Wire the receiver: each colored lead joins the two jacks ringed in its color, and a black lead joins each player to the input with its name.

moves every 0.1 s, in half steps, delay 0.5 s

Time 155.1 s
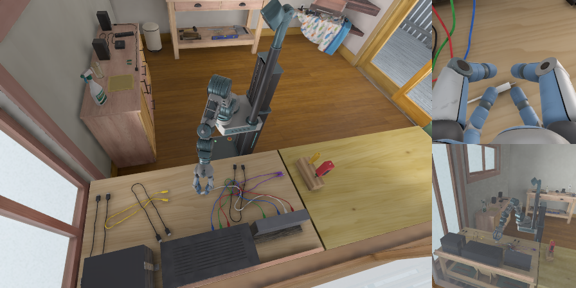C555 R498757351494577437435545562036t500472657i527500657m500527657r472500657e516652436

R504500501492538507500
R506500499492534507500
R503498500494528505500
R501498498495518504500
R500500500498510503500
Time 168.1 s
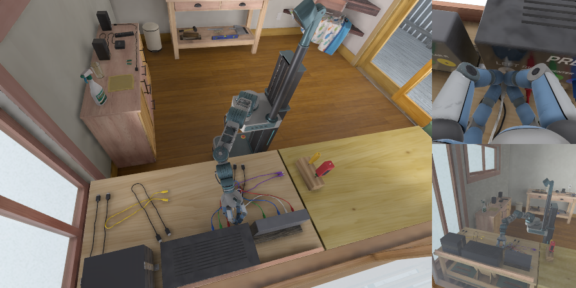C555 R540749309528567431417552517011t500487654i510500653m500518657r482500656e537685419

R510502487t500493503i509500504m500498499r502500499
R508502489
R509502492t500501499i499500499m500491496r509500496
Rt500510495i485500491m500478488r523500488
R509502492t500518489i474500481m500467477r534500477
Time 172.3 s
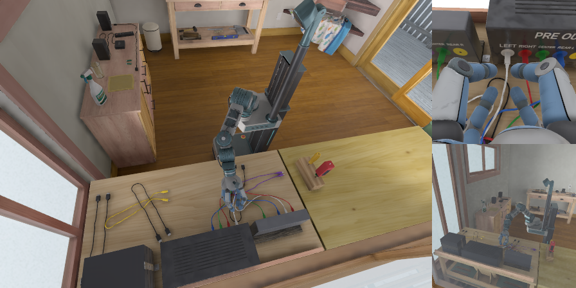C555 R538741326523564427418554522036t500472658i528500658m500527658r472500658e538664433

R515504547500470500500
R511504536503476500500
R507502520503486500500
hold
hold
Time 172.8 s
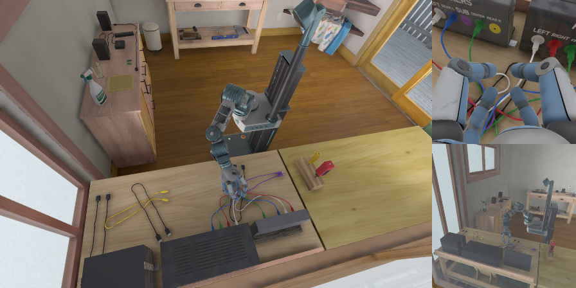C555 R543742340543565437415553498036t500472658i528500658m500528658r472500658e531664437

hold
hold
hold
B502500500
B508500500
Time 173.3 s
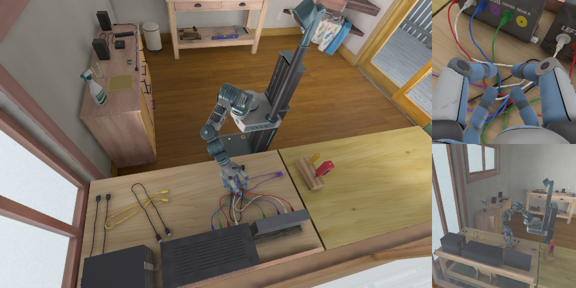C555 R546742348552566446417553484036t500472658i528500658m500528658r472500658e527665438

B517500501
B527500501
B535500502
B543500503
B550500503
B556500503
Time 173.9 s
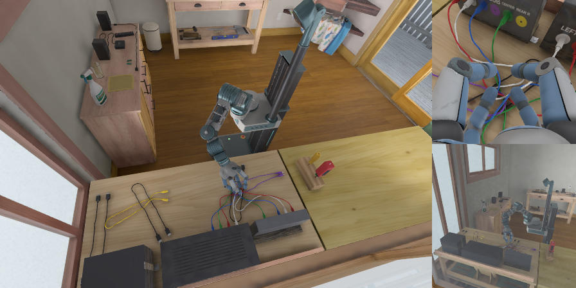C555 R545742348552566446417553484036t500472658i528500658m500528658r472500658e526665438

B560500503
B564500504
B568500504
B569501504
B569501504
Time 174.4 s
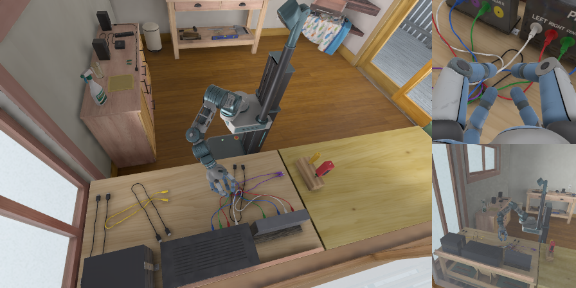C555 R526742343553566446417553484036t500472658i528500658m500528658r472500658e507665433

B568500503
B566500502
B563500503
B558500503
B552500503
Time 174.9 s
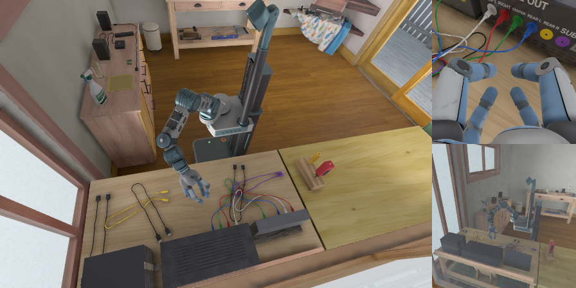C555 R493743334554566447417553482036t500472658i528500658m500528658r472500658e473665424

B545500503
B538500503
B530500502
B521500501
B512500500
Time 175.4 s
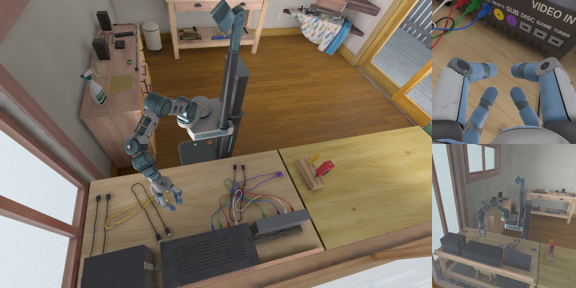C555 R458743324554566448418553481036t500472658i528500658m500528658r472500658e435665413

hold
hold
hold
hold
hold
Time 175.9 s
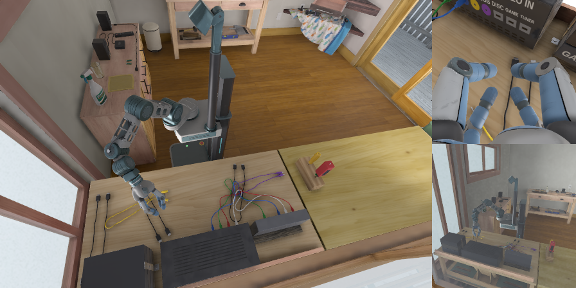C555 R444743320555566448418553481036t500472658i528500658m500528658r472500658e422665409

hold
R503506512500492500500
R503514525500482500500
R504516538500472500500
R506514545502468501500
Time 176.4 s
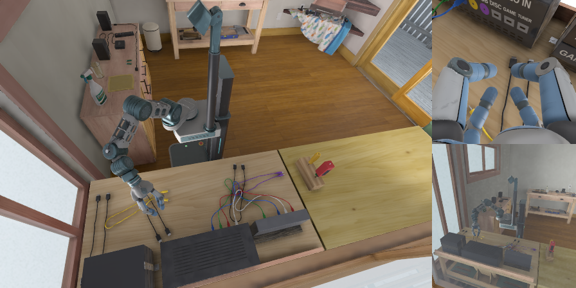C555 R443743319555566448418553481036t500472658i528500658m500528658r472500658e421665409

R509512547502466501500
R509510547500466500500
R508520546500466500500
R506530545502466501500
R508538539502470501500
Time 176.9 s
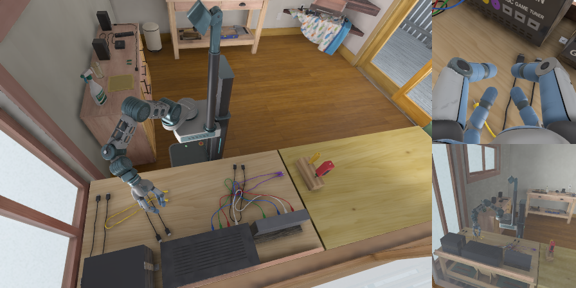C555 R444745325561566456421553469036t500472658i528500658m500528658r472500658e417668408

R505538529500478500500
R502524517500488500500
hold
hold
hold
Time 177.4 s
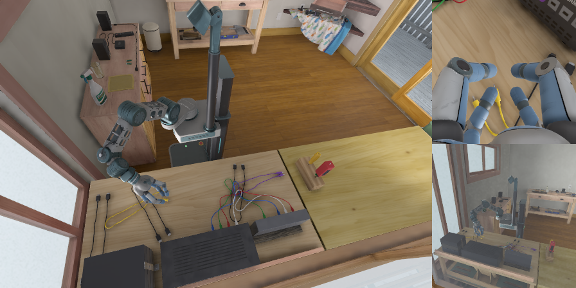C555 R446751338570567477433552448036t500472658i528500658m500528658r472500658e412675405

hold
R497510498502498504500
R494522495502494507500
R495534494501492508500
R492538494501494508500
R495534496501496506500
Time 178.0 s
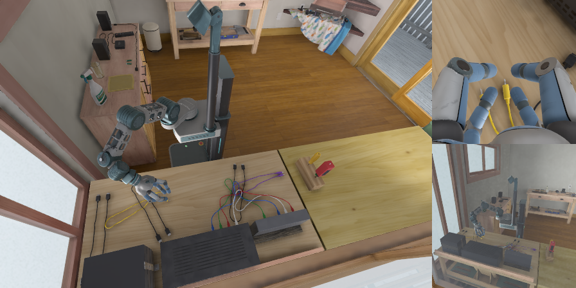C555 R447755341572567482437552443036t500472658i528500658m500528658r472500658e411677404

R498526499t500507500i494500500m500494500r507500500
R500516500t500502499i497500499m500497499r504500499
R502510501t500505498i492500497m500492497r509500497
R500506500t500506500i495500500m500495500r506500500
R500506500t500504501i497500501m500497501r504500501
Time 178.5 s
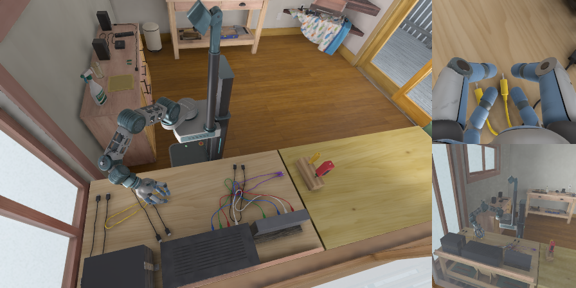C555 R445762340569571487437550440036t500472658i528500658m500528658r472500658e412682401

Rt500503501i498500502m500498502r499500502
R500504500t500503500i496500501m500504501r496500501
Rt500503498i497500498m500498498r504500498
Rt500504498i494500497m500495497r507500497
Rt500503498i496500497
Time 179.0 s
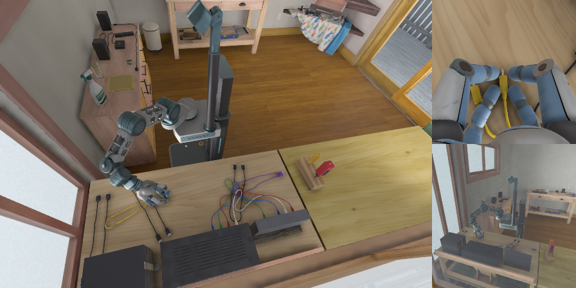C555 R445765340569572487437549440022t500479657i521500656m500520656r480500657e411683400

hold
hold
hold
R502478501
R502456501
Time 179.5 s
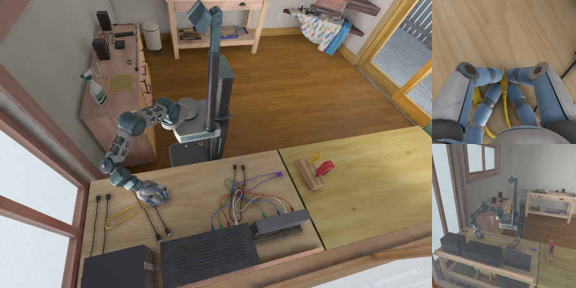C555 R445766340569572487437549440016t500484656i516500656m500519656r482500657e411683400

R500444500
R499450502
R500470500
hold
hold
hold
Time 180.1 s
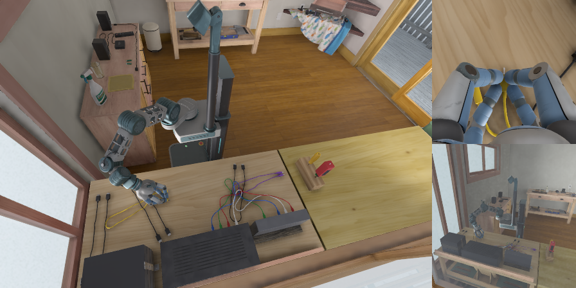C555 R446761340568572487437549440015t500485655i514500655m500519656r482500657e412681401

hold
hold
hold
hold
R517482491500510500500
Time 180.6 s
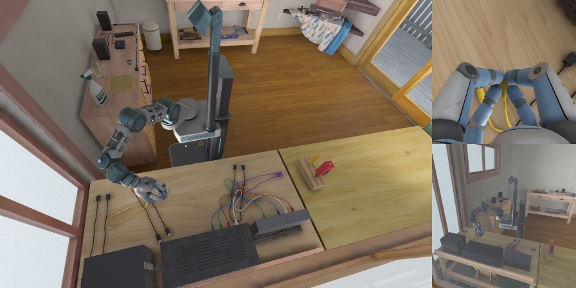C555 R445755340568572487437549440015t500485655i514500655m500519656r482500657e412679403

R536466479500522500500
R555452471500530500500
R561450466500536500500
R565458464500540500500
R567470465499540502500
R565480464499540502500
R565488464500540500500
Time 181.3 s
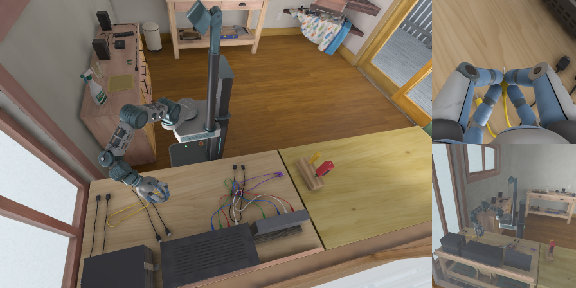C555 R450750337567572480431549447015t500485655i514500655m500519656r482500657e416674404

R568494464500540500500
R568498464500540500500
R568500464499540502500
R566504463499540502500
R568510461500540500500
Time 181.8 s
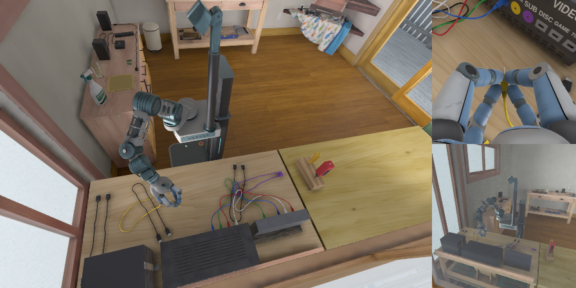C555 R467742327556572458417549473015t500485655i514500655m500519656r482500657e432659410

R568516461500540500500
R568524461499540502500
R566528463499538502500
R557528468499534502500
R544522476499526502500
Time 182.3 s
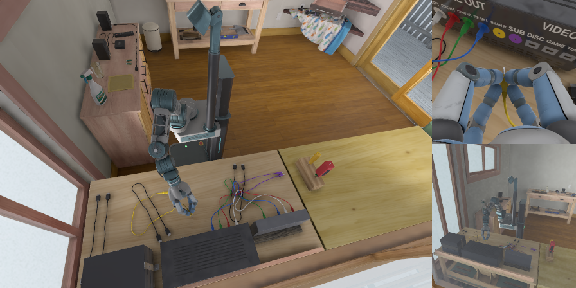C555 R485743315536572440414550507015t500485655i514500655m500519656r482500657e456654411

R524512488497516500500
R508504496
hold
hold
hold
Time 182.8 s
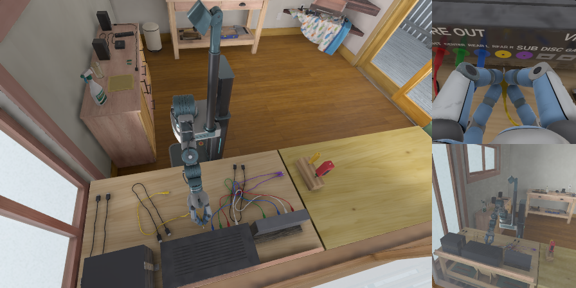C555 R500749306517571432419549532015t500485655i514500655m500519656r482500657e476657406

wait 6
R500500500
hold
hold
R499500492503500500500
R499502484
R497502480502502501500
R499500484500502500500
R500500490
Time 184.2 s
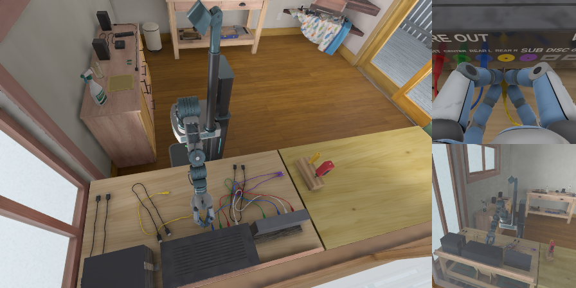C555 R501749306515571431420550534015t500485655i514500655m500519656r482500657e478658406

hold
hold
hold
hold
hold
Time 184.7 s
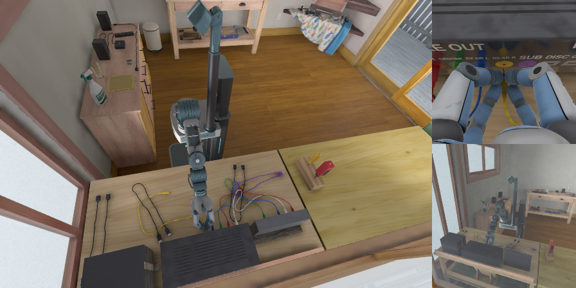C555 R501750302514572432420549535015t500485655i514500655m500519656r482500657e479660403

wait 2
R501496498
hold
R502496497
R502498494
R502498494
R501500496
R500500497
hold
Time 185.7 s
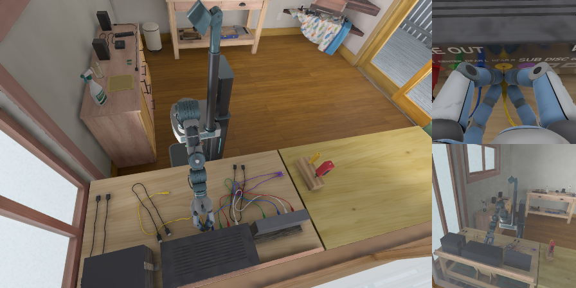C555 R501750302514572432421549535015t500485655i514500655m500519656r482500657e479660403

hold
hold
hold
hold
hold
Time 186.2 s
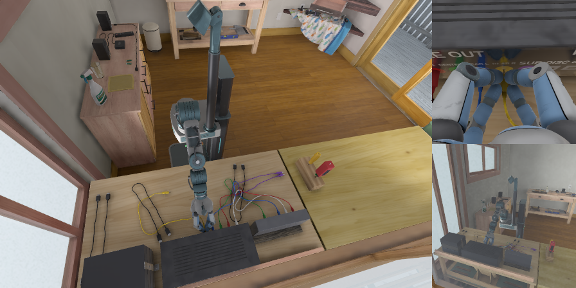C555 R501749300514572432421549535015t500485655i514500655m500519656r482500657e479661402

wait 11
R501500498t500502499i497500498m500492497r508500496
R501500496t500509495i486500492m500481490r519500489
R502500491t500516490i476500484m500470481r530500480
R503498490t500516490i476500483m500468479r532500478
R503498487t500510495i485500491m500475486r525500485
R503500487t500503499i495500497m500483492r515500492
R504500485t500497502i503500502m500492497r506500498
R504500485t500493503i509500504m500498500r500500501
R504500485m500497499
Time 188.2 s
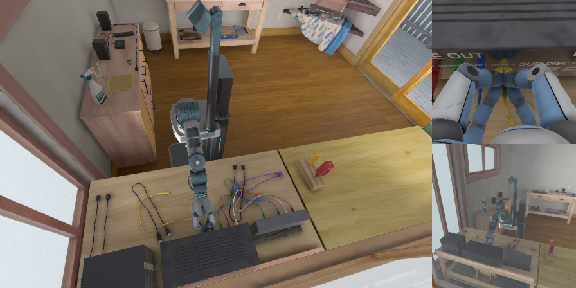C555 R501750300514572432421549536009t500490653i509500652m500517655r485500655e479661402

R503500487
Rt500505497i491500494m500483491r514500492
R503500487t500514492i478500486m500471482r526500483
Rt500518489i472500481m500465477r532500478
Ri478500485m500467478r530500479
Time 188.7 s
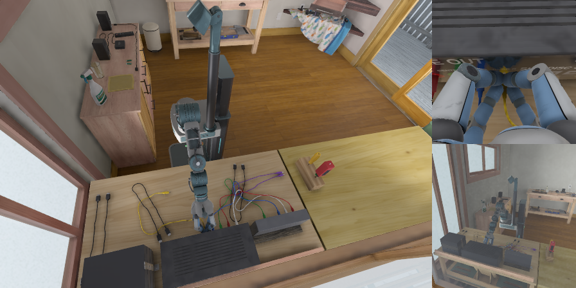C555 R502750298514572432420549536015t500486655i513500654m500520657r484500656e479663400

hold
hold
hold
hold
Rt500513492i481500486m500469479r529500480
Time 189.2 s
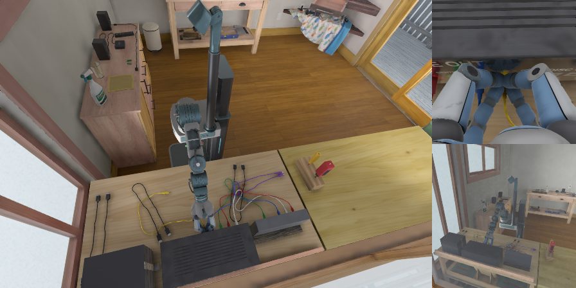C555 R502750297514572432420549536008t500490652i508500651m500517656r487500654e480663400

Rt500507496i489500492m500476486r521500487
Rt500501499i497500498m500485492r513500493
Rt500495502i505500502m500493497r505500498
Rt500492504i510500505m500499500r500500501
Ri509500504
Rt500499501i498500499m500489495r509500496
Rt500508495i484500490m500475486r522500487
Rt500511493i480500487m500472482r526500483
R502500494t500504497i490500494m500481489r515500490
R500500497t500491503i508500503m500498498r499500499
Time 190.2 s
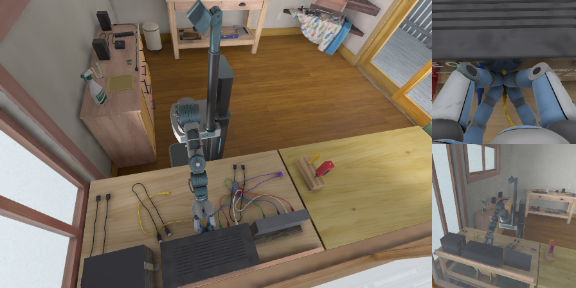C555 R502750297514572432420549536012t500488653i513500653m500519657r485500655e480663400

R498500499t500484505i518500506m500509501r488500502
R498500506t500485505i517500506m500510502r486500503
R493498525500498500500t500484506i514500505m500510502r486500504
R487494543498496499500t500486505i511500504m500506502r489500503
R486480555494496498500i505500502m500501501r497500501
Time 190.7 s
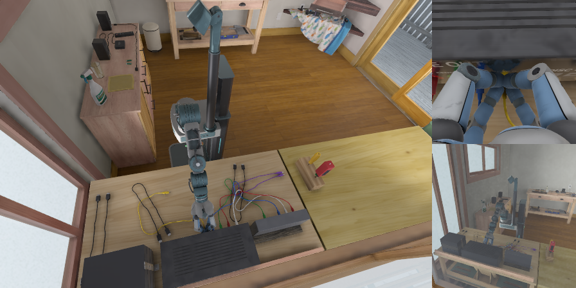C555 R502750297514572432420549536009t500489652i509500651m500517656r486500655e479663400

R486466555488498499500t500501500i501500501m500499500r501500500
R490460550487500497500i499500500
R490466543490500497500t500504499
R493480525494500498500
Rr501500500
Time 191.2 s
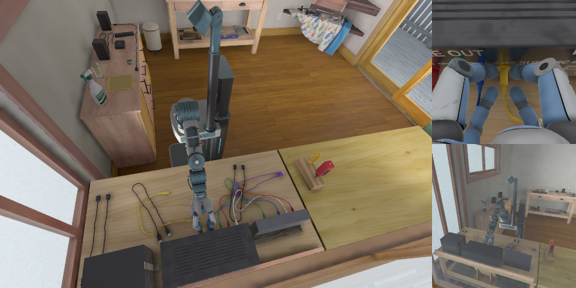C555 R500749302515571432420550534036t500472658i526500657m500528657r472500658e478660403

hold
hold
R496500499500498500500t500499500m500501500r499500500
R473506492500492500500t500493500i507500500m500507500r493500500
R444514485500486500500
